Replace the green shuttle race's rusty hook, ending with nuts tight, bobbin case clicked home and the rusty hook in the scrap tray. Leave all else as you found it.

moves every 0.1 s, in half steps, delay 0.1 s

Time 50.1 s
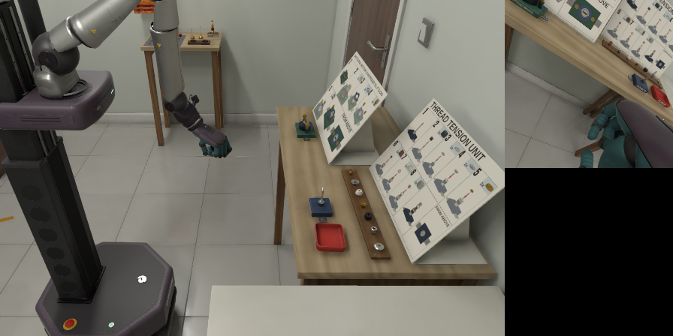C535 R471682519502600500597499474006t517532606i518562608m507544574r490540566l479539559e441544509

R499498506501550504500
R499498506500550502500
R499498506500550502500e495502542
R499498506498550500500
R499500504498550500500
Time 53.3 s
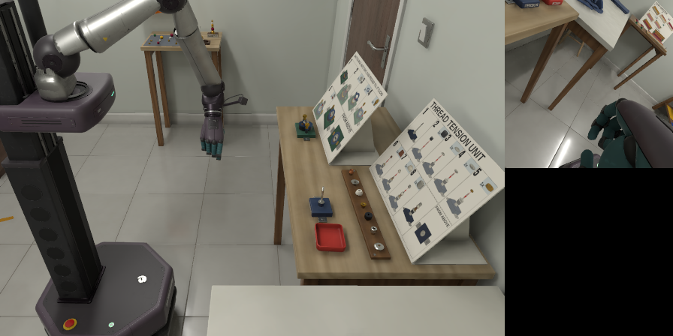C535 R473685524500600500504500400006t517532606i518562608m507544574r490540566l479539559e444556520

R498558498e502558502
R498564498e505564503
R498562498e505562503
R498554498e502556502
R500550500e500554500
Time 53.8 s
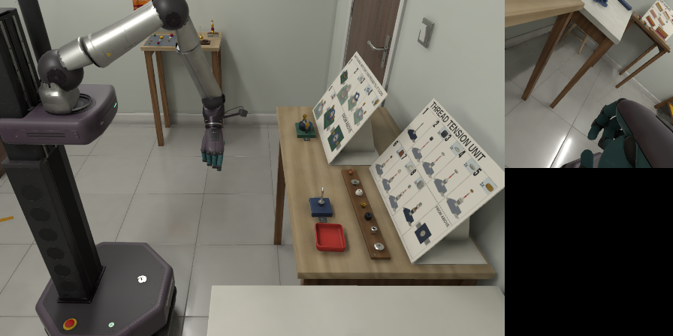C535 R472697524500600500504500400006t517532606i518562608m507544574r490540566l479539559e445568521

R500550498e500554498
R500554498e500556500
R498556498e500558500
R498556498e500558500
R498558498e500560500
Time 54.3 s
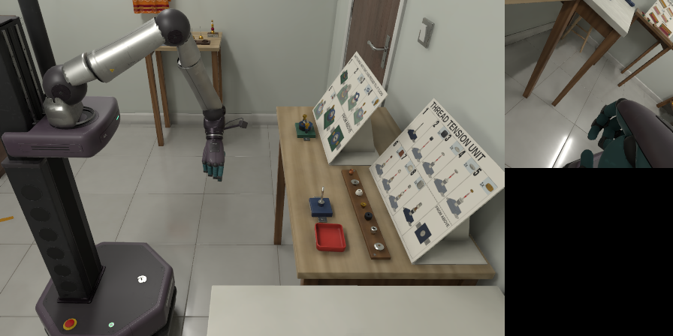C535 R473709524500600500504500400006t517532606i518562608m507544574r490540566l479539559e445579521

R498558498e500560500
R498556498e500560500
R500556498e500560500
R500558500e502560500
R500554498e500556500
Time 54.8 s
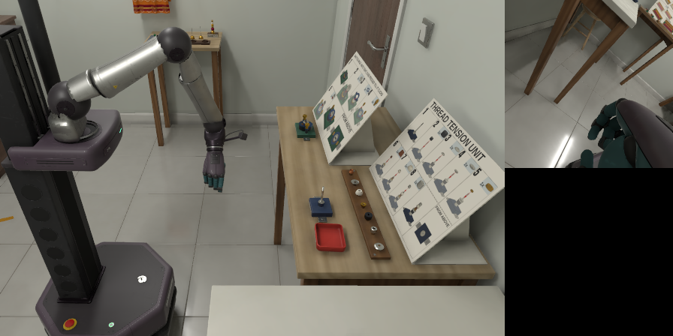C535 R473720524500600500504500400006t517532606i518562608m507544574r490540566l479539559e445591521

R498554498e500556500
R498554498e500558500
R498558498e502560500
R498556498e502558500
R500552498e500554500
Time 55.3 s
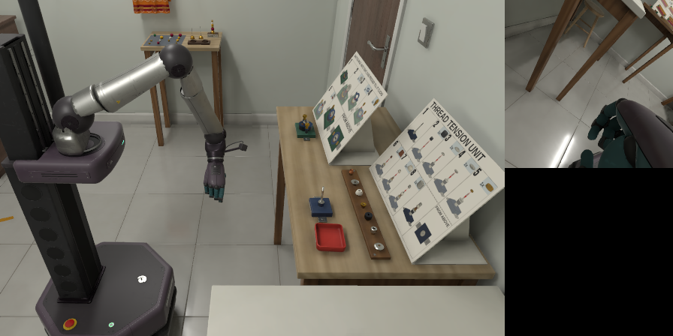C535 R472731524500600500504500400006t517532606i518562608m507544574r490540566l479539559e445601521

R500550500e500554500
R500552500e500554500
R498552500e500554500
R498554498e500556500
R498554498e500556500
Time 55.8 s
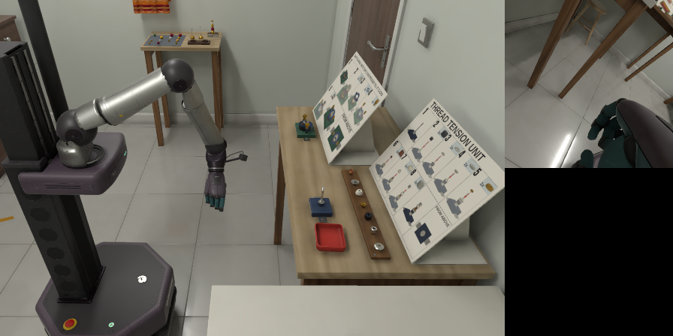C535 R473743524500600500504500400006t517532606i518562608m507544574r490540566l479539559e445614521

R500554498e500556500
R500554498e500556500
R500554498e500556500
R498552498e500554498
R498548498e498550498
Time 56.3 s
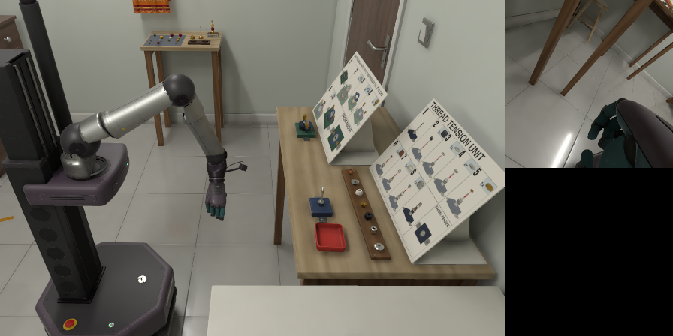C535 R473754524500600500504500400006t517532606i518562608m507544574r490540566l479539559e445625521

R498540500e495544497
R498530500e497534496
R498520500e500526498
R500510498e500512500
hold
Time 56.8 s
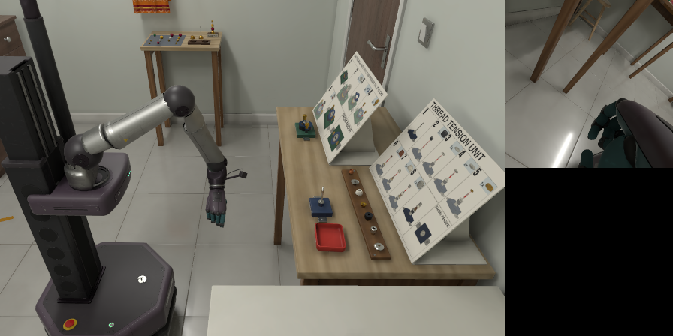C535 R472761524500600500504500400006t517532606i518562608m507544574r490540566l479539559e444631520

hold
hold
R494504499500502500500
R487506498
R479510496500504500500
R473514495500504500500
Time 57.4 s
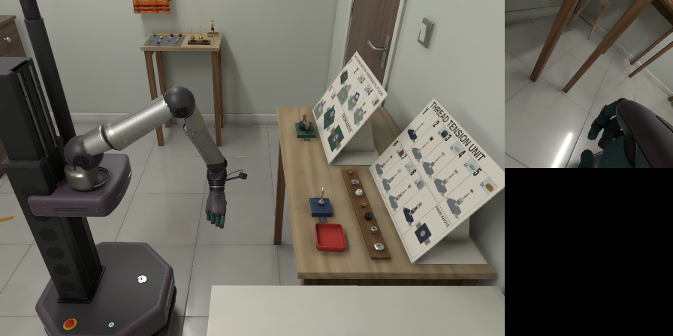C535 R472762524500600500503500400006t517532606i518562608m507544574r490540566l479539559e444632521

R458524493500506500500
R444532492502510500500
R421544488502514500500
R406554487500516500500
R392562485500518500500
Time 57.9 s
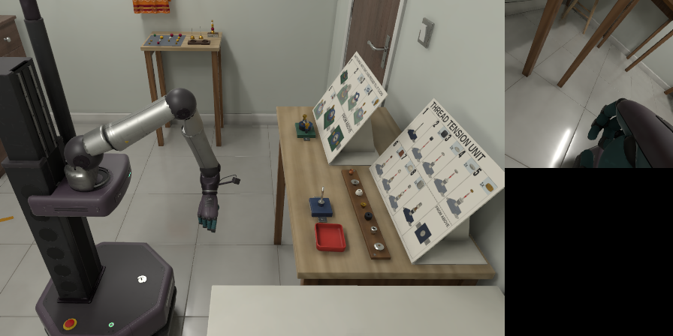C535 R461768523500600500497500400006t517532606i518562608m507544574r490540566l479539559e445635523

R383568485500520500500
R377570482500520500500e511556539
R374570480500522500500e510562543
R375570482500522500500e508570545
R375570482500522502500e506576546
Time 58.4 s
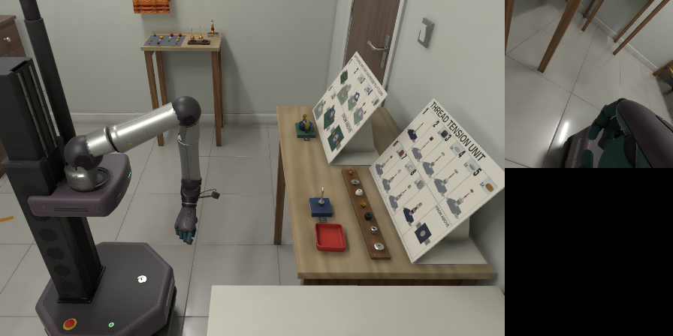C535 R437782520501600500483500402006t517532606i518562608m507544574r490540566l479539559e447647531

R375570482500520502500e503584548
R375570482500520502500
R375570482500522500500
R375570482500522500500
R375570482500522500500
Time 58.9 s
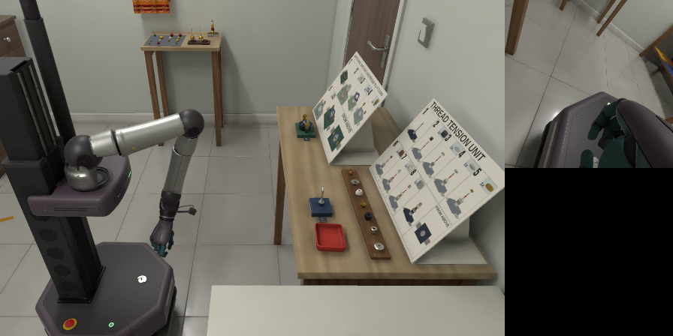C535 R412797516500600500468500405006t517532606i518562608m507544574r490540566l479539559e447665541

R377572482500520500500
R389576484502518500500
R404578487502514500500e460606546
R425576491500510502500e463594533
R446570494500506502500e467584520
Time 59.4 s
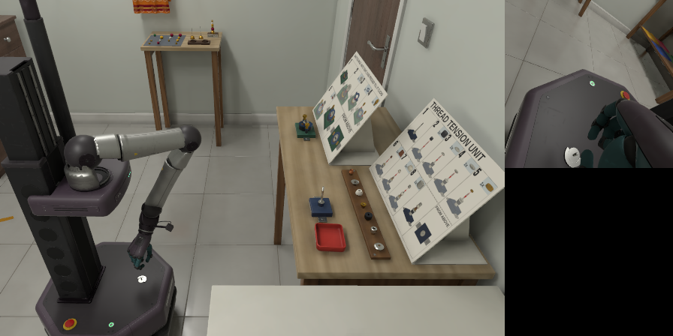C535 R390813514500600500456500410006t517532606i518562608m507544574r490540566l479539559e440687551

R465558496e477564508
R480542500e484546501
R490524500e491526497
hold
hold
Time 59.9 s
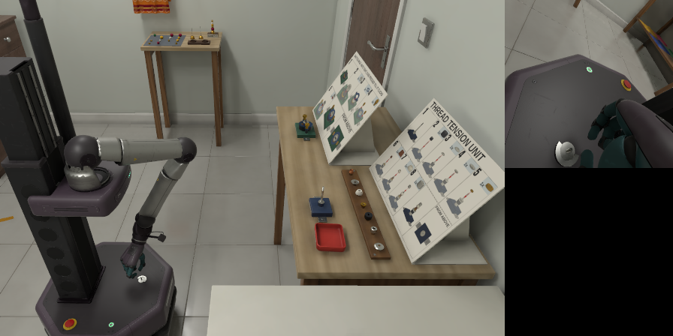C535 R384822513500600500455500411006t517532606i518562608m507544574r490540566l479539559e437696552

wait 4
R500500500
hold
hold
R500500500
hold
hold
R504510499
R510518498
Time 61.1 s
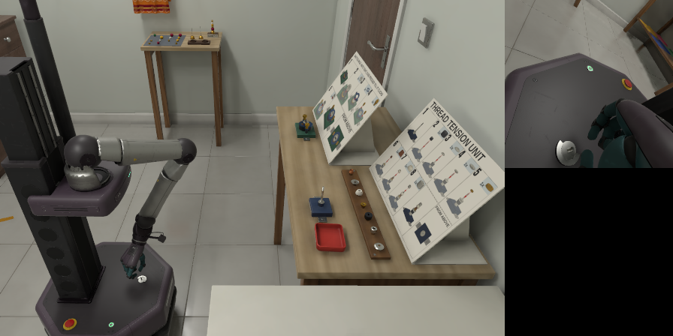C535 R384823513500600500455500411006t517532606i518562608m507544574r490540566l479539559e437696552

R512526498500500498500
R512530498
R508530499
R504526497
R502520500
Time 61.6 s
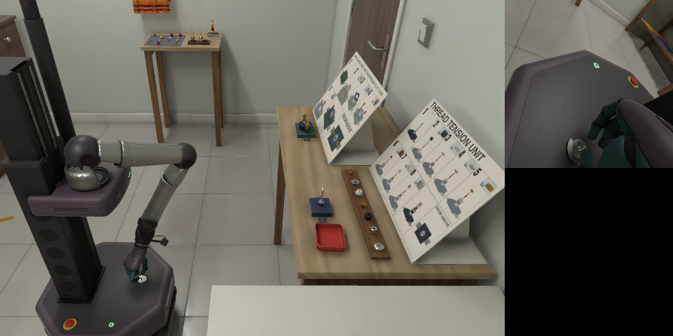C535 R386829513500600500455500411006t517532606i518562608m507544574r490540566l479539559e437701549

R500514500
R500512500
R500510500
hold
hold
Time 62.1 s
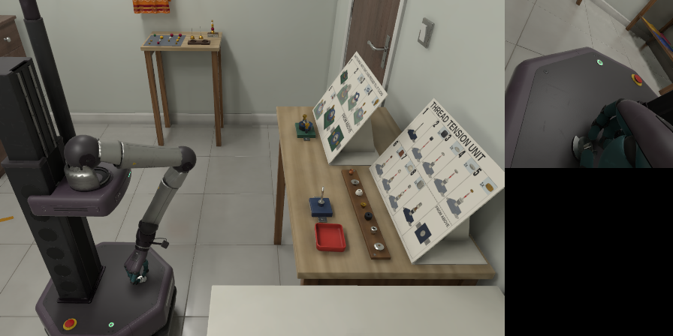C535 R386831513500600500455500411006t517532606i518562608m507544574r490540566l479539559e437703548

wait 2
R500502498
Re506506487
hold
R500502500
hold
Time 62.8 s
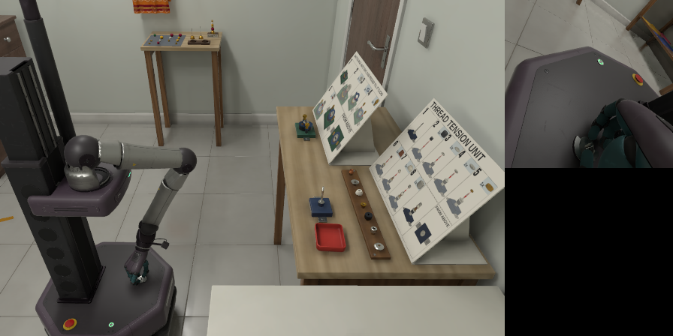C535 R386832513500600500455500411006t517532606i518562608m507544574r490540566l479539559e437703547

hold
hold
R500498500
Rt500505500i500495500
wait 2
Ri500495500
Ri500495500
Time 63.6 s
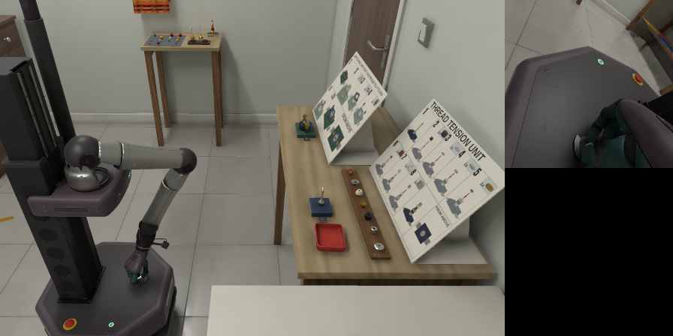C535 R386832513500600500455500411000t517537606i518557608m507544574r490540566l479539559e437703546

Rt500501500i501495500
Rt500498499i500499499
Rt501501498i501498498m500500498r500500498l500500499
Rt501502498m500500497r500500497l501500497
Rt500504499i500497499
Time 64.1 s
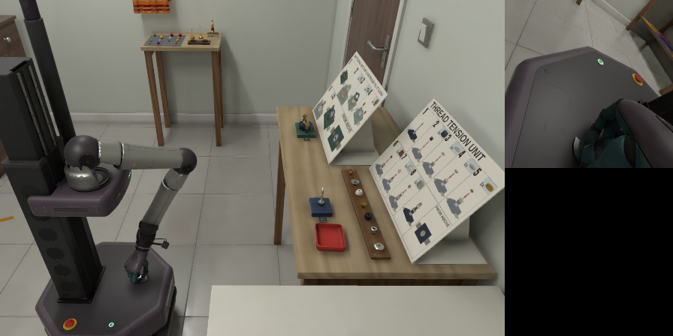C535 R386832513500600500455500411000t518536605i519554607m507544573r490540565l478539559e437703546

Rm500500497r500500497
Rm500500497r500500497l501500498
Rt501503499i501497499m500500497l500500498
Rm500500497r500500497l500500498
Rt501504499m500500497l500501498
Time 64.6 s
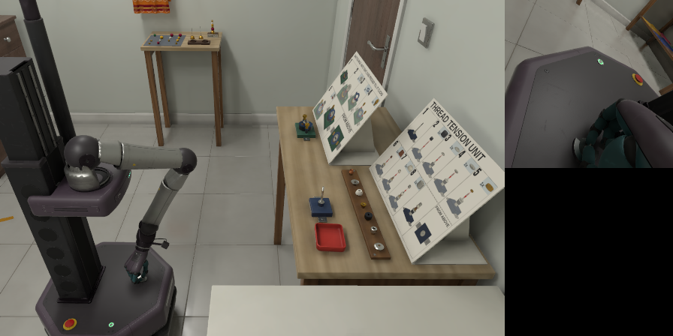C535 R386832513500600500455500411000t518537606i519553608m507544569r490540561l479539555e437703546

R500496500m500500497r500501498
R500492500
R500482498i500496498m500501498l500501499
R500474498r499501499
R500468500
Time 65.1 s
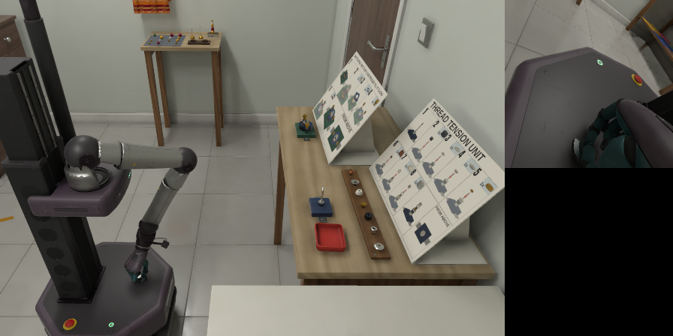C535 R386830513500600500455500411000t518538606i519553608m507544565r490541559l479541553e438701547

R500470500
R498476500
hold
Rr500501499l500500499
hold
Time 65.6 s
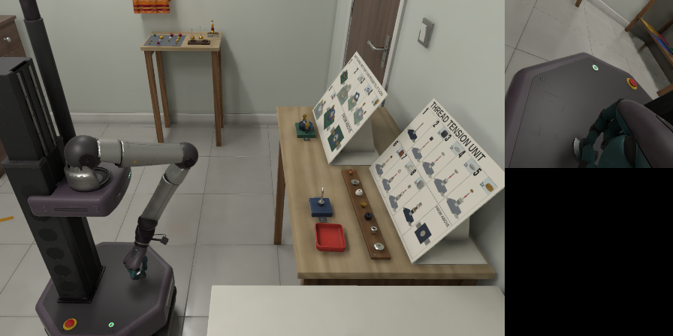C535 R386825513500600500455500411000t518538606i519553608m507545564r490541558l478541553e439698548

hold
R506486499
R512472500
R522452500
R533436500
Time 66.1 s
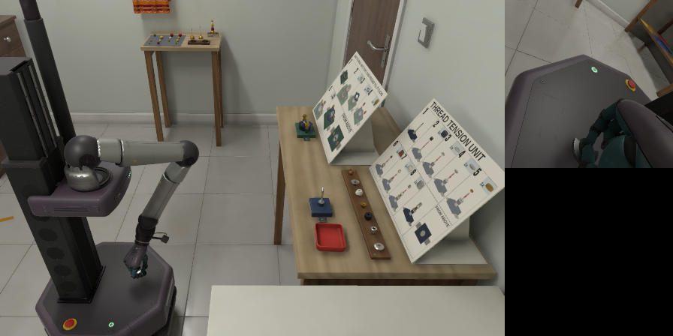C535 R388822513500600500455500411000t518538606i519553608m507545564r490542557l478541552e440694548

R553420501
R573412499
R591410500
R604414501
R610416502
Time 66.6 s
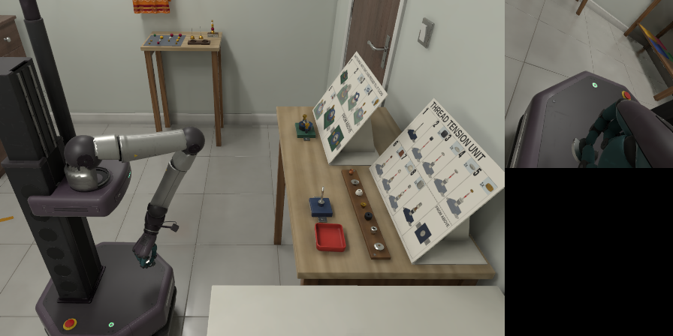C535 R400806513500600500455501411000t518538606i519553608m507545564r490542557l478541552e447678541

R614416502
R614418502e511396425
R614418502
R614418502
R614418502
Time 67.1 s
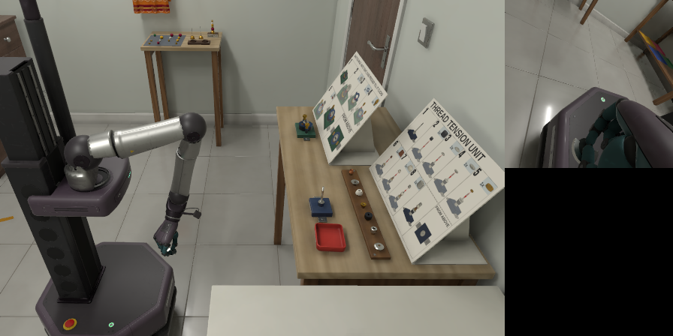C535 R426788514500600500455500411000t518538606i519553608m507545564r490542557l478541552e451652522

R614418502
R614418502
R614418502
R614418502
R608420503
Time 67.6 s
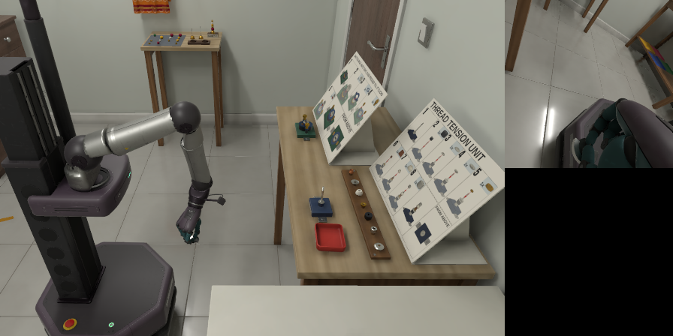C535 R447773514500600500455500411000t518538606i519553608m507545564r490542557l478541552e449640512

R600426504
R586438503
R569450502
R549464499
R530476499
